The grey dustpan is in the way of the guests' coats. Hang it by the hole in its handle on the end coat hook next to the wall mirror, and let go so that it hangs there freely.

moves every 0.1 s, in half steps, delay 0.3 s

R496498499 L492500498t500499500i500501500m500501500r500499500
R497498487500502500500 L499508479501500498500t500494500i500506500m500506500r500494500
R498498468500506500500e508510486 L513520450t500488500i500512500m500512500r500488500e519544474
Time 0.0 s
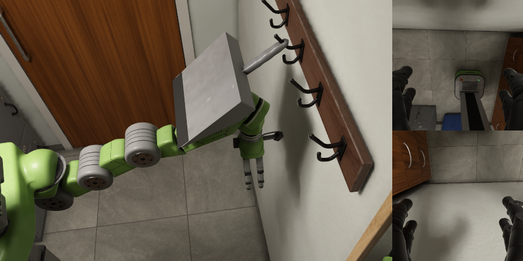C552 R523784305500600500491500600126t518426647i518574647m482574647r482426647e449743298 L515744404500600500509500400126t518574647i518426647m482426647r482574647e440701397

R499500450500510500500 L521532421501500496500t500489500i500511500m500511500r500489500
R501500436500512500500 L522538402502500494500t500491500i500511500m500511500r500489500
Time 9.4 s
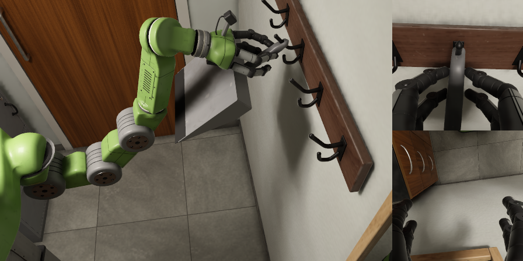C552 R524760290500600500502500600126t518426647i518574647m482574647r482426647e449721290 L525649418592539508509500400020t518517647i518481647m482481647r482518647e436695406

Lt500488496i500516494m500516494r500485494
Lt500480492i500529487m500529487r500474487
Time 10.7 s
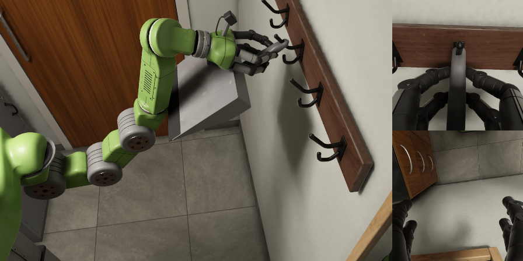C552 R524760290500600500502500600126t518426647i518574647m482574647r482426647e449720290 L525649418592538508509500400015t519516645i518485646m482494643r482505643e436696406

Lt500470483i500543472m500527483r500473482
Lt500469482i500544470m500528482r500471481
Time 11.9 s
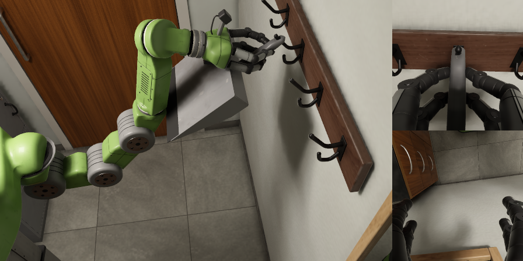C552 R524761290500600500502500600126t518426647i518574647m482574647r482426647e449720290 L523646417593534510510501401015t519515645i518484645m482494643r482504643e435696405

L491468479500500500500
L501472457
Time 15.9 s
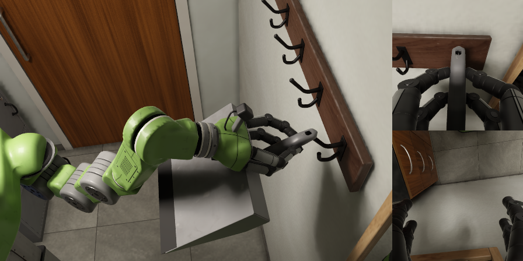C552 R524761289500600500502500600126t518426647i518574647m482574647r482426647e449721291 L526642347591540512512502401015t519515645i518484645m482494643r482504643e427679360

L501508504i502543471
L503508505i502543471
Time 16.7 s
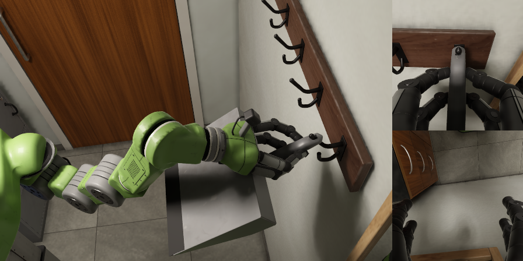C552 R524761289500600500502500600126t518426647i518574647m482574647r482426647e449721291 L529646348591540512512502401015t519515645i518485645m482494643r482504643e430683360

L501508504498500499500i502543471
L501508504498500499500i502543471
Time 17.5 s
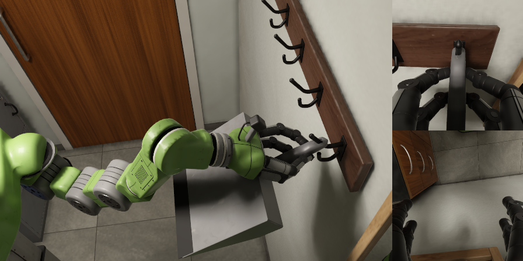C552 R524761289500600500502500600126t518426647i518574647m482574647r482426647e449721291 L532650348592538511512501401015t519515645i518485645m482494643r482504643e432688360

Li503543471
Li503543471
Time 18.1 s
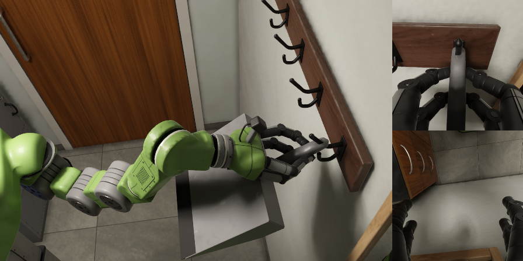C552 R524761289500600500502500600126t518426647i518574647m482574647r482426647e449721290 L533650348592537512512501401015t519515645i518485645m482494643r482504643e432689360

Lt500501500i500499500m500499500r500501500
Lt500502500i500499500m500498500r500502500
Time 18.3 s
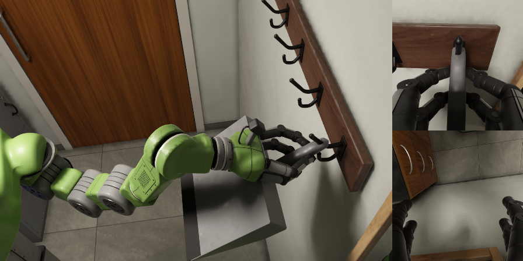C552 R524760289500600500502500600126t518426647i518574647m482574647r482426647e449721290 L533651348594533512512501401018t519517645i518483646m482493644r482506644e433693359

L495498505501498498500t500509500i500492500m500487501r500513501
Lt500515501i500486500m500478502r500524502
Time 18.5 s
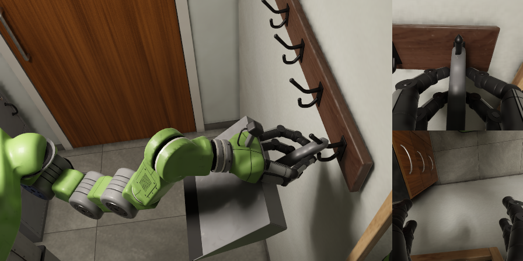C552 R524761289500600500502500600126t518426647i518574647m482574647r482426647e449720290 L533652348595529512512501401020t519518645i518482646m482492644r482506643e434696359

L497500503500500500500t500519501i500482500m500475502r500529502
Lt499515501i500485501m500480502r500523502
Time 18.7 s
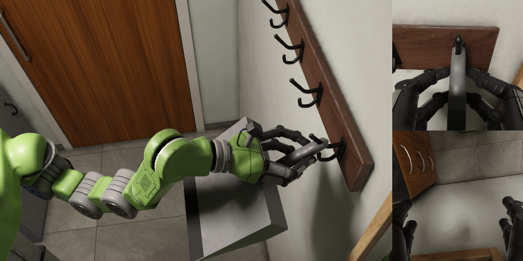C552 R524760289500600500502500600126t518426647i518574647m482574647r482426647e449720290 L533651348595529512512501401022t519520645i518481646m482491644r482508644e434697359

L491496502t499507500i500491500m500488501r500512501
L481488501
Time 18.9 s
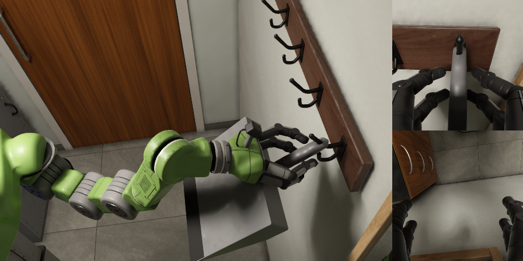C552 R523760289500600500502500600126t518426647i518574647m482574647r482426647e449721290 L533651348595528513513501401042t519530646i518472646m482477645r482523645e434698358

L469476500m500497500
L455464498i500499500r500501500
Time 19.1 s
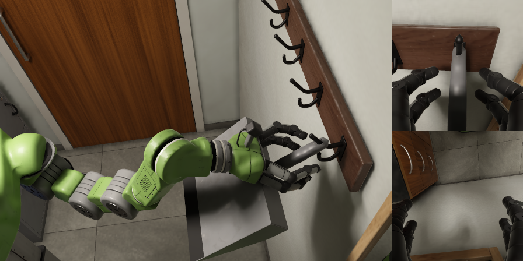C552 R524760289500600500502500600126t518426647i518574647m482574647r482426647e449721291 L533651348595529512512501401061t518540646i518463647m482464646r482537646e434697358

L438456500
L417450507
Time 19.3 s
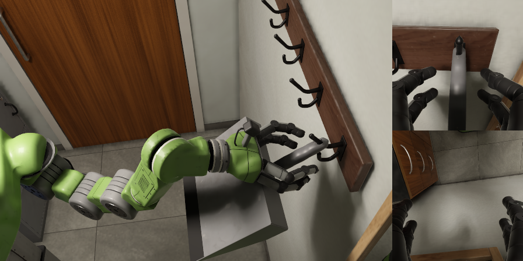C552 R524761289500600500502500600126t518426647i518574647m482574647r482426647e449721291 L532650348595529512512501401064t518540646i518461646m482461647r482539647e434697358

L404448511
L398448516
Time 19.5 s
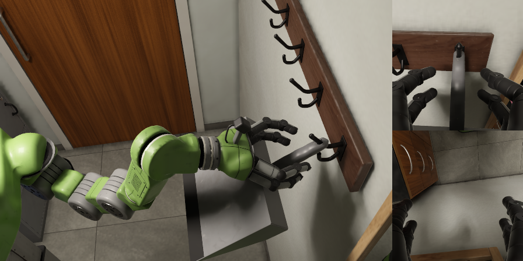C552 R524760289500600500502500600126t518426647i518574647m482574647r482426647e449720290 L527646348595529512512501401064t518540646i518460646m482460647r482539647e432695357

L406454518
L421460516
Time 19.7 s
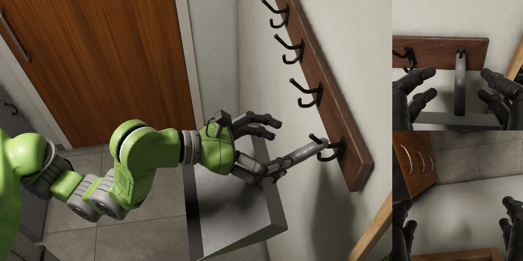C552 R524761289500600501502500600126t518426647i518574647m482574647r482426647e449720290 L518641348595528512512501401064t518540646i518460646m482460647r482540647e429693357

L445472512
L471486507
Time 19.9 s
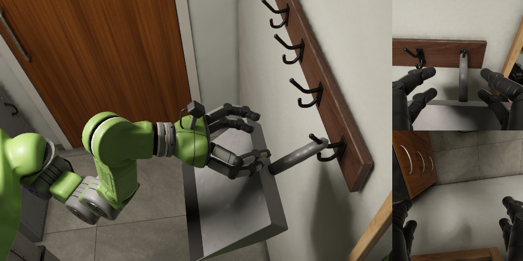C552 R523760289500600500502500600126t518426647i518574647m482574647r482426647e449720291 L508636350595528512512501401064t518540646i518460646m482460647r482540647e425691356

hold
hold
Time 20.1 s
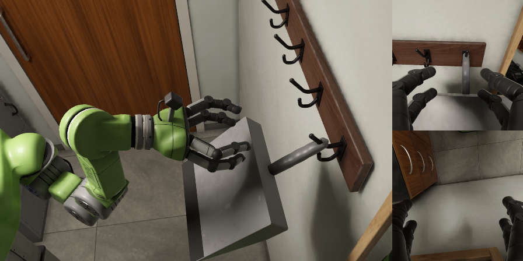C552 R523760289500600500502500600126t518426647i518574647m482574647r482426647e449720291 L501632351595528512512501401064t518540646i518460646m482460647r482540647e422689355

L499500504
hold
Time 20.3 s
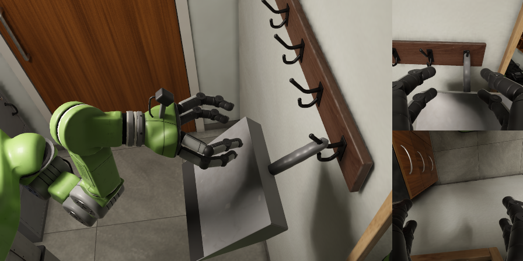C552 R523760289500600500502500600126t518426647i518574647m482574647r482426647e449720290 L499631351595528512512501401064t518540646i518460646m482460647r482540647e420687355

hold
hold
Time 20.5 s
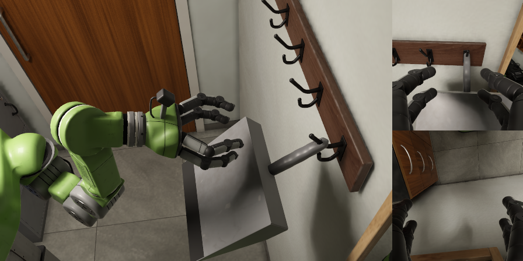C552 R524761289500600500502500600126t518426647i518574647m482574647r482426647e449720290 L499631351595529512512501401064t518540646i518460646m482460647r482540647e420687355

hold
hold
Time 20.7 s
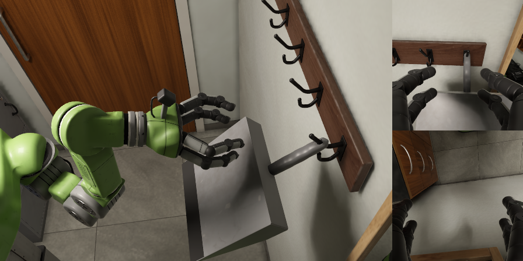C552 R524761289500600500502500600126t518426647i518574647m482574647r482426647e449721291 L499631351595529512512501401064t518540646i518460646m482460647r482540647e420687355

hold
hold
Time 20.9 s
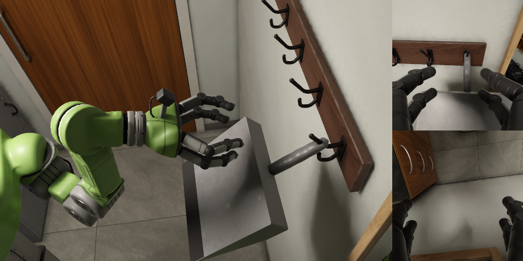C552 R523760289500600500502500600126t518426647i518574647m482574647r482426647e449721291 L499631352595529512512501401064t518540646i518460646m482460647r482540647e420687355

hold
hold
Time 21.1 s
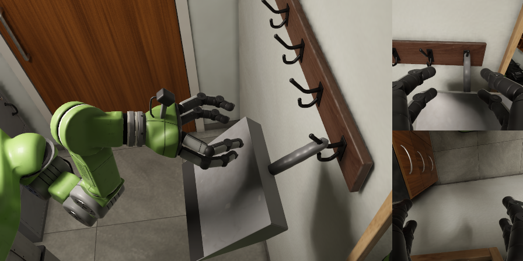C552 R523760289500600500502500600126t518426647i518574647m482574647r482426647e449721291 L499631351595529512512501401064t518540646i518460646m482460647r482540647e420687355

hold
hold
hold
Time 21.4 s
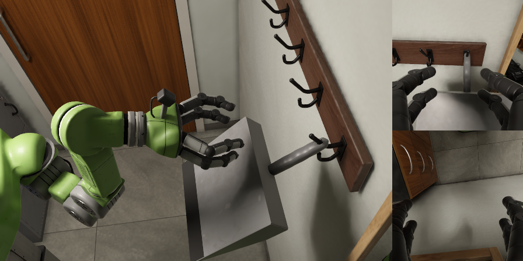C552 R524760289500600500502500600126t518426647i518574647m482574647r482426647e449720290 L499632351595529512512501401064t518540646i518460646m482460647r482540647e420687355

hold
hold
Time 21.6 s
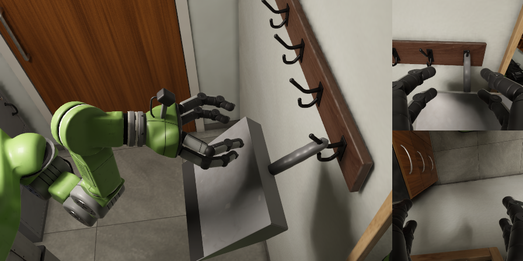C552 R523760289500600500502500600126t518426647i518574647m482574647r482426647e449720291 L499631351595529512512501401064t518540646i518460646m482460647r482540647e420687355

hold
hold
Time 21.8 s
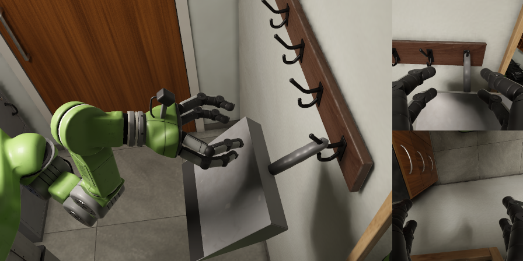C552 R523760289500600500502500600126t518426647i518574647m482574647r482426647e449721291 L499631351595529512512501401064t518540646i518460646m482460647r482540647e420687355

done
